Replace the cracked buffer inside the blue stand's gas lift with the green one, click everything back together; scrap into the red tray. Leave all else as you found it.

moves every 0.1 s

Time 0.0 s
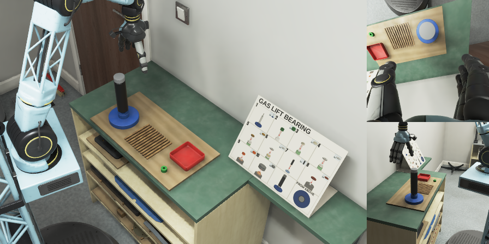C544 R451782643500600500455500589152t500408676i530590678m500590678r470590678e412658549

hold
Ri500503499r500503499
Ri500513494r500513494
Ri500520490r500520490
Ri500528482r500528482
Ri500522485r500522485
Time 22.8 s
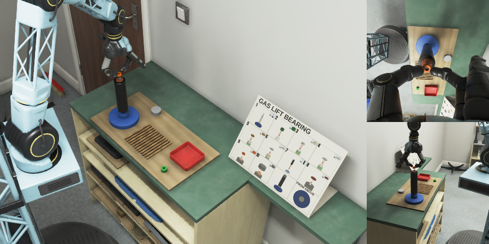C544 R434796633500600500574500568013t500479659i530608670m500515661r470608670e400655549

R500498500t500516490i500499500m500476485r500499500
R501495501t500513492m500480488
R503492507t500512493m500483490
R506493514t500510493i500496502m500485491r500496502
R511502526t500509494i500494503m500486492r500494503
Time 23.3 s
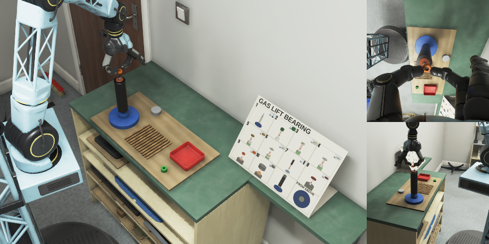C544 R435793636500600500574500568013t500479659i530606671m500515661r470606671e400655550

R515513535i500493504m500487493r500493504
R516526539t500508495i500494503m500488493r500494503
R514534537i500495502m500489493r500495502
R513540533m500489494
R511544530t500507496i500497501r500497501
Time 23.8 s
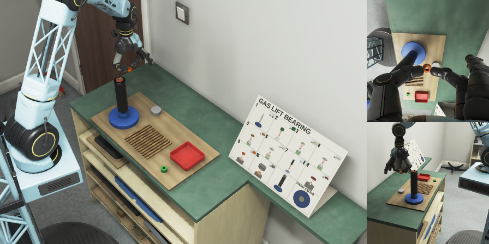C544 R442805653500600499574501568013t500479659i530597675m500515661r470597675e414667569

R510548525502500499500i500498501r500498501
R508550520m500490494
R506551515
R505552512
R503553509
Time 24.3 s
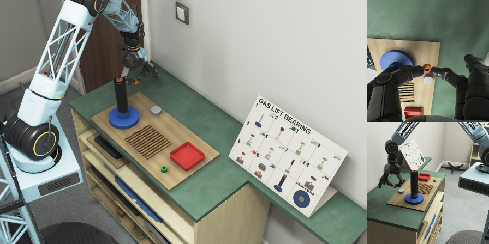C544 R447835666500600500574500568013t500479659i530595676m500516661r470595676e424683588

R502552506502500498500
R501545503
R499535501501500499500
R500524499
R500515499
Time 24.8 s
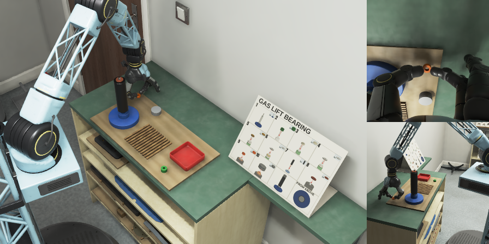C544 R448856668501600501574499567013t500479659i530595676m500516661r470595676e428695600

R499509500
R499505500
hold
hold
hold
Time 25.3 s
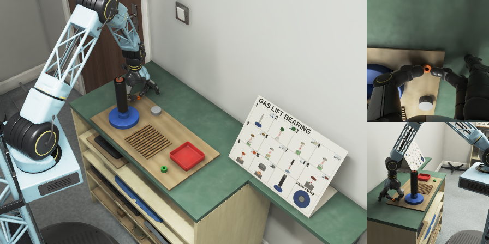C544 R447859668502600501574498567013t500479659i530595676m500516661r470595676e428697601

hold
R501501500t500505497m500492496
Rt500502499m500497499
Rt500499500m500501500
hold
R500496500t500498500m500502500
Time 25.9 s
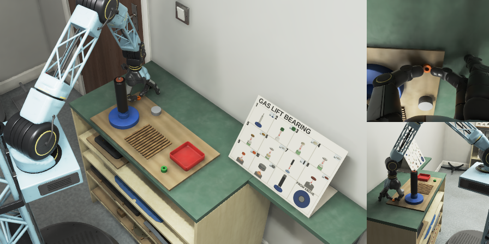C544 R447860668502600501574498567014t500478659i530595676m500516661r470595676e428697601

R500492500i500507497m500504500r500507497
R500489499t500495499i500517491m500507499r500517491
R500486499t500493499i500520488m500509499r500520488
R500475500t500490499i500520486m500510499r500520486e499486486
R499462500t500489501m500511500
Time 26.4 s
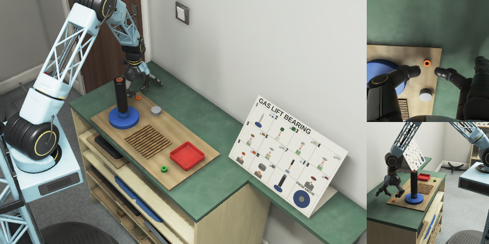C544 R447850668502600501574498567033t500470658i530617664m500527660r470617664e427692597

R499452498t500488505i500510492m500511503r500510492
R498449496t500488510m500512508
R497449494499500501500t500489512m500511511
R497449492t500496507m500507508
R497449489t500498503i500501499r500501499
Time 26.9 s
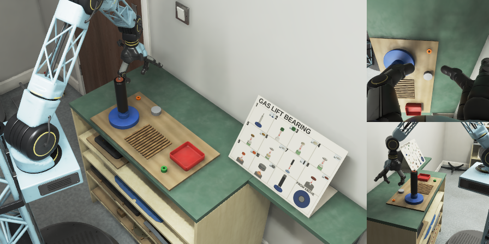C544 R446822665502600502574498567063t500456669i530624658m500542671r470624658e421677583

R495449486499500501500t500498501
R493451483t500500499
R492453479
R489457473499500501500t500503498
R487461468t500501499
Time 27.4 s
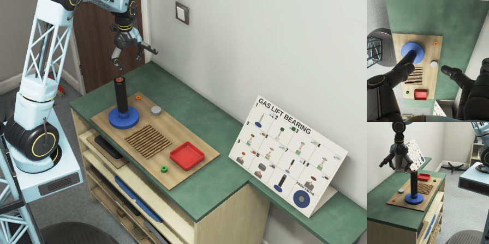C544 R441797653501600501574498567063t500456669i530625657m500542671r470625657e410663564

R485470462
R484479460
R486491464
R489501472
R493507482
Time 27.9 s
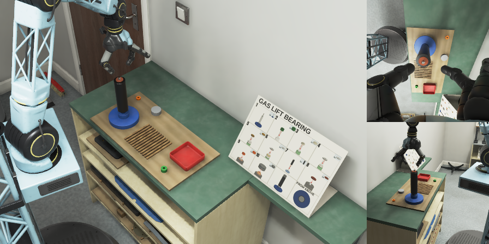C544 R434791635501600501574499567062t500456669i530625657m500542671r470625657e398655548

R496507490499500501500
R498506495
R500504498
R500502499
R500501500
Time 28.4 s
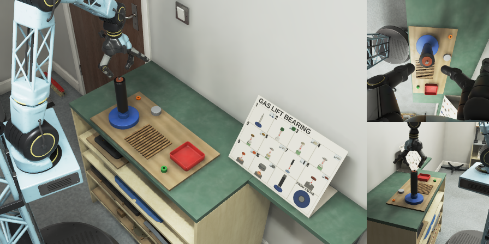C544 R434793633500600500574500567062t500456669i530625657m500542671r470625657e398654547

hold
hold
hold
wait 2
R500515499t500503495m500496495
R500531499t500505492m500495492
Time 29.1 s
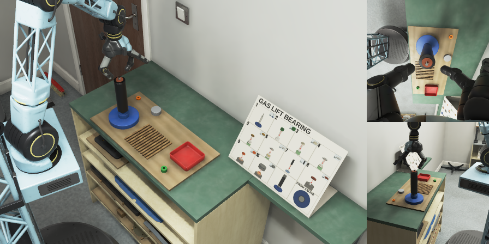C544 R434797633500600500574500567058t500458667i530625657m500540669r470625657e399655548

R500535500m500495493
R500528500m500496493
R499521499t500501498m500495496
R500517499t500499502
R501512500t500496506m500496499
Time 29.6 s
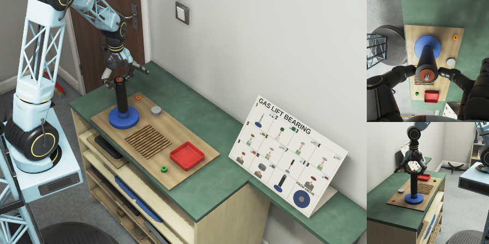C544 R434811633500600500574500568048t500461661i530625657m500533661r470625657e405659556

R501506500m500495499
R500503499m500494500
Rt500503499m500498499
Rt500508494i500496504m500495498r500496504
Rt500510493i500493506m500492496r500493506
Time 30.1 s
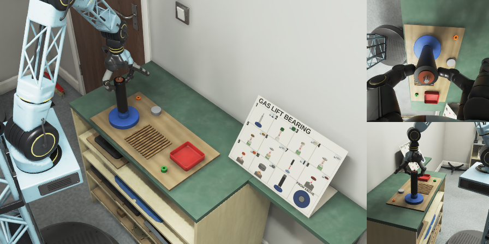C544 R434812633500600500574500567046t500461663i530623658m500530660r470623658e406659557

Rt500508495i500493506m500490496r500493506
Rt500507495i500492506r500492506
Rt500507496i500492506r500492506
Ri500492506r500492506
Ri500492505m500490496r500492505
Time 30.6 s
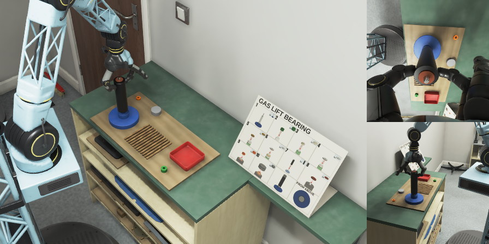C544 R434812633500600500574500567044t500462660i530611668m500530659r470611668e406659557

Rt500506498i500492505r500492505
Ri500492505r500492505
Ri500492505r500492505
R500498500
R500497500
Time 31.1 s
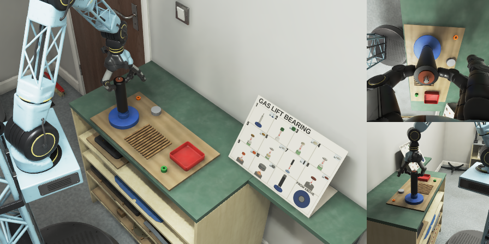C544 R434812633500600500574500567044t500462660i530600674m500530659r470600674e406659557

hold
hold
hold
R500495500t500508498m500487495
R500489499m500487494
R500474499t500509497m500486494
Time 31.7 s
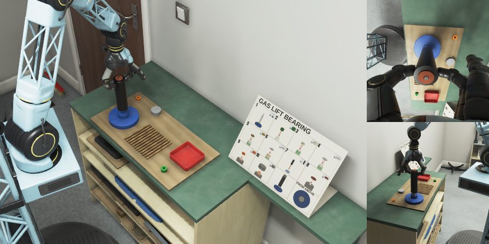C544 R434810633500600500574500567044t500461661i530600675m500529659r470600675e405659556

R500461500
R499453500
R499453500
R500454500
R501455500
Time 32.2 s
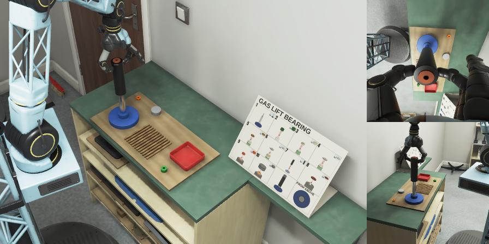C544 R434784633500600501574499567044t500462661i530600675m500529659r470600675e395653544

R501455500
R500455500
R500455500
R501457500
R503465502
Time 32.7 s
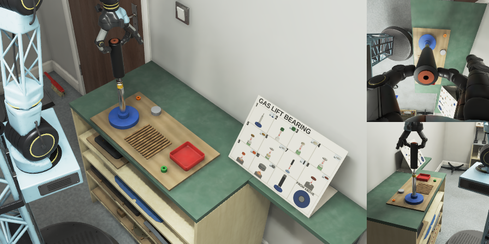C544 R434761633500600501574499567044t500462661i530600675m500529659r470600675e387651535

R506475506
R512486511m500486493
R518494516
R525508522
R529522525499500500500
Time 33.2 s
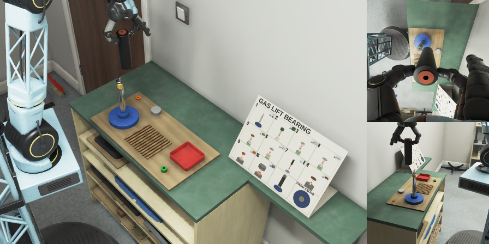C544 R443759641500600500574500567044t500462661i530600675m500529658r470600675e393652541

R527534524
R522541521
R517546516501500500500
R514549513
R512551510
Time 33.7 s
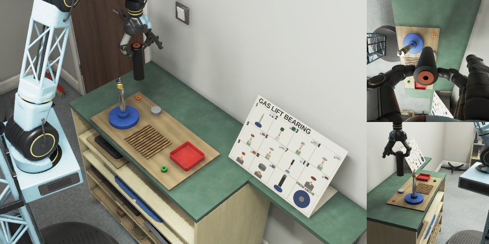C544 R454783651499600499574502567044t500462661i530600675m500529658r470600675e409660557

R509551507
R506552505e523516521
R505552504
R503552502
R501551501500500500500
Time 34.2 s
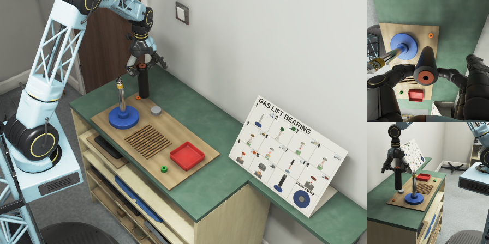C544 R457809654499600499574502567044t500461661i530600675m500529658r470600675e421670570

R500542500
R501532500
R500520499
R499513499
R499507500
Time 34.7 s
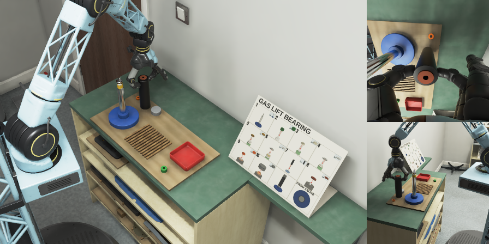C544 R457827654499600499574502567044t500461661i530600675m500529658r470600675e427677578

R499504500
hold
hold
R500501499t500507498m500489495
R500502499t500502500m500496499
Rt500500501m500500501
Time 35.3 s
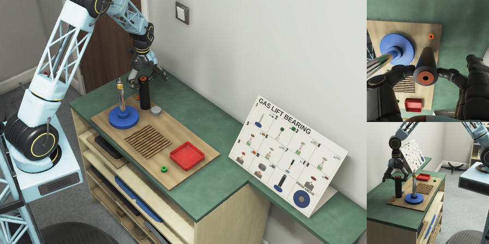C544 R457827654499600499574502567044t500461660i530600675m500529658r470600675e427677578

Rt500499501
Rt500499502m500501500
R499501500t500499503
R500497500t500496506m500502500
R500491500t500494507m500504502
R500482500t500498504
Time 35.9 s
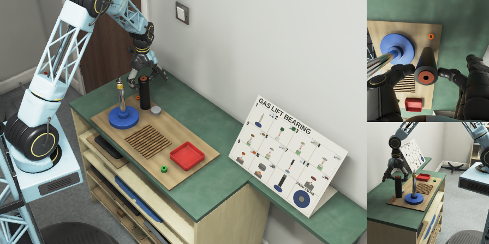C544 R457827654499600499574502567051t500458665i530600675m500532659r470600675e427677578

R500475500t500501500i500502499m500503503r500502499
R500472500t500503497i500513492m500504505r500513492
R499471499i500514491r500514491
R496466496500503500500t500502497i500514491m500503504r500514491
R491462491500506500500t500502497i500512491r500512491
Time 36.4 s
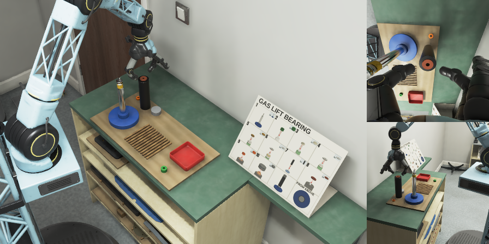C544 R457813654499600499574501567056t500458666i530611668m500538665r470611668e421670570

R482463483500511500500i500511491r500511491
R474469476500516500500i500506495r500506495
R467476470500518500500i500505496r500505496
R465484468500517500500i500505496r500505496
R470492472499514500500
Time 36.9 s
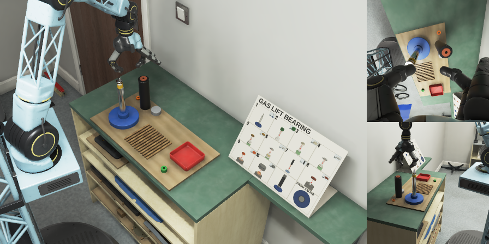C544 R442796640500600501590500543056t500460664i530622659m500539666r470622659e404658555

R477498479499510500500
R486501486499505500500
R491502491i500501499r500501499
R495503495
R497504498500500501500
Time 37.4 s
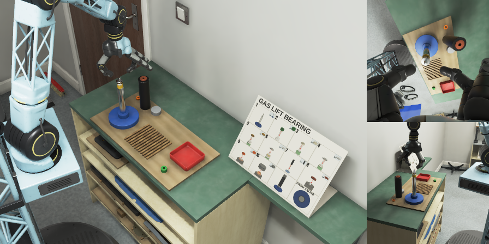C544 R434796633500600500594500534056t500460664i530624657m500539666r470624657e398655550

hold
hold
R500500499
hold
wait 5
R500501500
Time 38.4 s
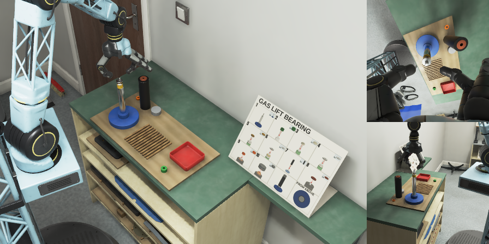C544 R434796632500600500594500534056t500459664i530625657m500539666r470625657e398655550

hold
hold
hold
R500505500t500503495m500496495
R500510500t500505494m500495494
R500512500m500495495
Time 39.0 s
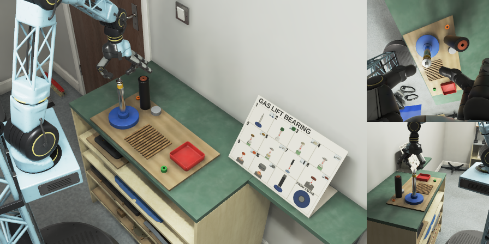C544 R434799632500600500594500534050t500462660i530625657m500535662r470625657e399655551

R500511500m500496498
R500509500m500496499
R500508500t500501500m500494499
R499507500t500502501m500495500
R499506500t500503501m500495500
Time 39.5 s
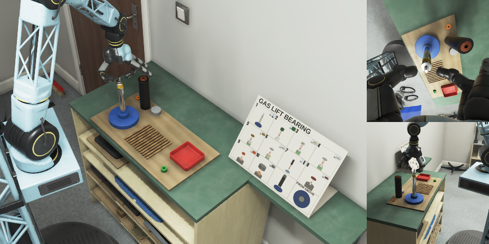C544 R434804633500600500594500534040t500465657i530625657m500529660r470625657e401657554

R500505500m500495500
R500504500t500505500m500495500
Rt500506500m500495500
R500501499m500495500
Rt500504500m500495500
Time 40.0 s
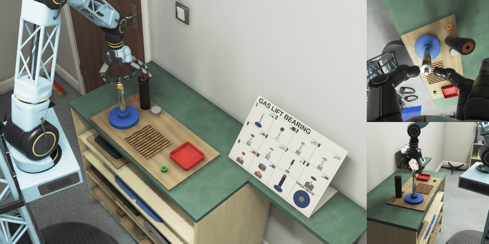C544 R434806633500600500594500534027t500471658i530625657m500522660r470625657e402657555

Rt500504500m500495500
Rt500504500m500495500
Rt500504500m500495500
Rt500505500m500495500
Rt500505500m500499500
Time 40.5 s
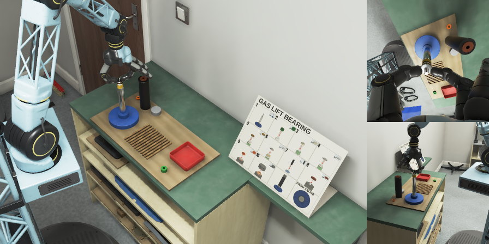C544 R434806632500600500594500534017t500475659i530625657m500516661r470625657e402657555

Rt500501499i500499501m500497499r500499501
Rt500503497i500496504m500494496r500496504
Rt500504497i500493506m500491495r500493506
Ri500492506r500492506
R500500500t500506497i500490508m500491496r500490508
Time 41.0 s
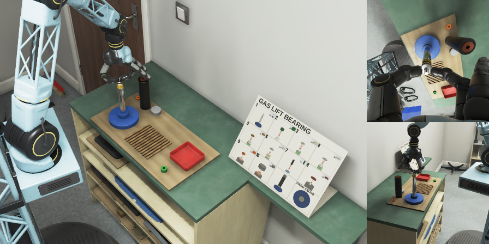C544 R434806632500600500594500534017t500476658i530617664m500516660r470617664e402657555

Ri500493505r500493505
Ri500496503r500496503
hold
R500500500i500497502r500497502
R500496500i500498501r500498501
R500492500
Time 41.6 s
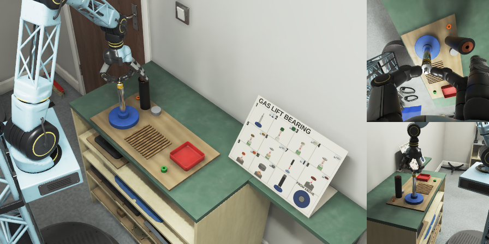C544 R434805633500600500594500534017t500476658i530607671m500516660r470607671e401657555

R500487500i500499500r500499500
R500484500i500497502r500497502
R500483500i500495503r500495503
R501483499
R506485495
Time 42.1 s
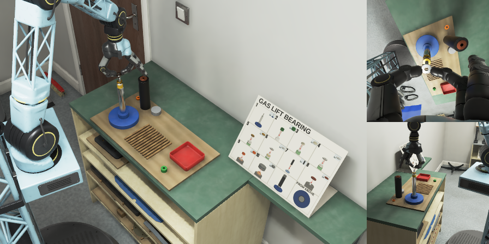C544 R434797632500600500594500534017t500476658i530603673m500516660r470603673e398655550

R511491490
R519502482500498500500
R526512476500495499500
R531521472501493498500
R533528470501493498500
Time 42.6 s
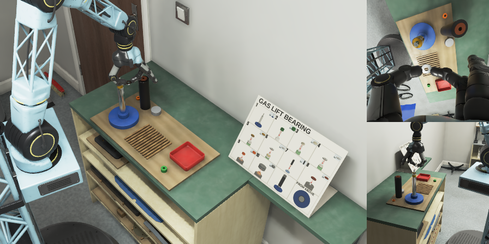C544 R447801621501600501591498541017t500476658i530602673m500516660r470602673e400654547

R533531470501493498500
R532533470500493498500
R530534471501493498500
R529536473501493498500
R529538474501493498500
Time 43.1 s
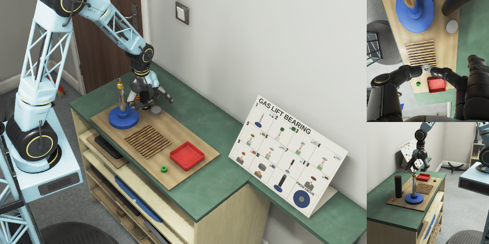C544 R463818607503600503585496552017t500476658i530602673m500516660r470602673e414659549

R528539475501493498500
R526541476501493498500
R524543477501493498500
R520545480501493498500
R517546484501493498500
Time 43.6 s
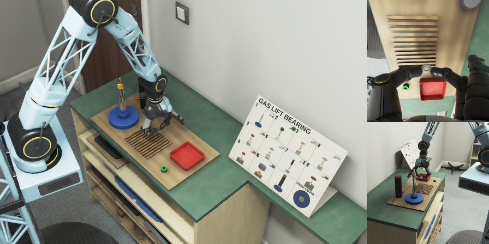C544 R477844594505600505576493564017t500476658i530602673m500516660r470602673e435670553

R511540489501495498500
R506533494501497498500
R502522498
R500514500
R500508500
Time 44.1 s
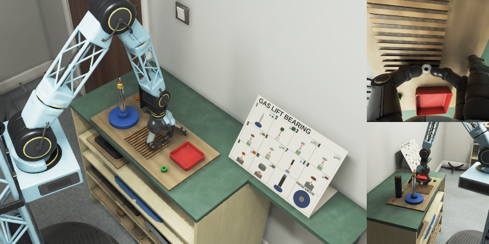C544 R480858591507600507573491567017t500476658i530602673m500516660r470602673e447680559

R500505500
R500503500
hold
hold
Rt500504498i500499500m500493496r500499500
R500501500t500501499m500497499
